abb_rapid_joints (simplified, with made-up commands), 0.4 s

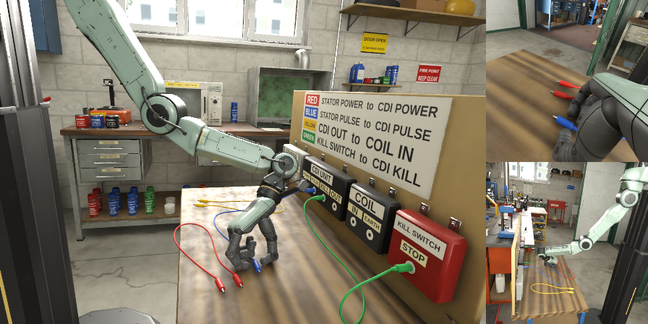R joints 17 26 49 -36 -100 162, 489 -292 -2, 8 -42 -91, -98 -19 0, 13, tips 23 34 129, 23 80 131, 7 52 89, -13 48 79. Torso joints 757. Base. Camera 337 -809 395, 21 94 -26, 98 -20 4
MoveAbsJ [17.1,26.1,48.6,-36.1,-99.7,162.3], v10, fine, tool0;
g_MoveTo 13.0;
Set_thumb [22.8,33.8,128.7];
Set_index [23.3,79.5,130.5];
Set_middle [7.4,52.4,89.3];
Set_ring [-13.3,48.3,79.2];
Set_torso [757.1];
Set_base [0.0,0.0,0.0];

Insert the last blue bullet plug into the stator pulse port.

MoveAbsJ [17.1,26.2,48.3,-36.1,-99.5,162.3], v10, fine, tool0;
g_MoveTo 10.6;
Set_thumb [21.8,35.8,128.5];
Set_index [23.4,75.9,130.4];
Set_middle [7.4,52.5,89.5];
Set_ring [-13.4,48.3,79.3];
